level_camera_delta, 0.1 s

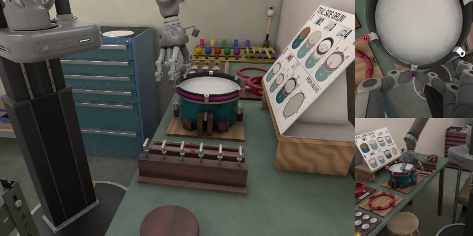R 8 318 962, 16 97 -17, -57 -5 -82, 7, tips 0 -17 158, 30 101 173, 0 13 160, -30 101 173. Base. Camera 468, -1 47 88, 100 2 0

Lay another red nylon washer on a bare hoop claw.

R500500500500500500502t500498500i500500500m500502500r500500500 B500500500
